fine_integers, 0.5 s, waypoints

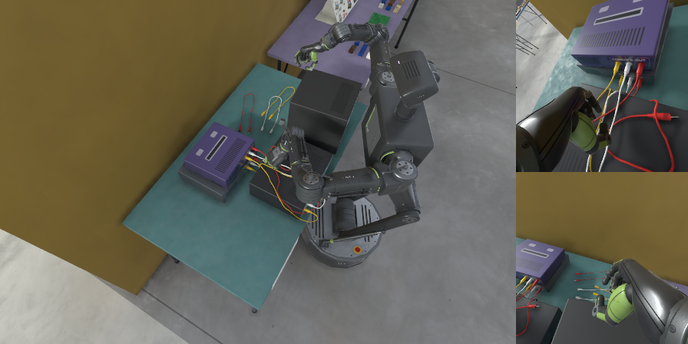R 380 -338 414, 21 37 -91, 87 -50 -1, 11, tips 17 29 106, 17 66 108, 6 44 74, -10 40 66, -21 39 59. L 464 13 162, -20 -14 -97, -89 -40 24, 11, tips 17 -29 106, 17 -66 108, 7 -43 74, -10 -41 66, -21 -39 60. Base. Camera 483 800 1391, 5 -51 -86, -100 -9 0
37982,-33846,41431,-24838,-14295,-5485,1080,1704,2896,10648,1730,6588,10814,592,4363,7376,-965,4032,6580,-2143,3881,5943,46414,1265,16166,24506,-15754,-1342,1068,1715,-2879,10606,1745,-6566,10751,663,-4328,7360,-1007,-4052,6569,-2097,-3872,5991,0,0,0

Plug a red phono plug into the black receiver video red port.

38002,-33805,41362,-24827,-14291,-5473,1099,1656,2864,10635,1699,6556,10804,574,4411,7360,-967,4037,6562,-2082,3868,5905,39152,1387,17010,20348,-23083,-782,1121,1684,-2834,10605,1743,-6562,10744,662,-4378,7343,-1013,-4058,6524,-2063,-3865,6000,18,-10,-5
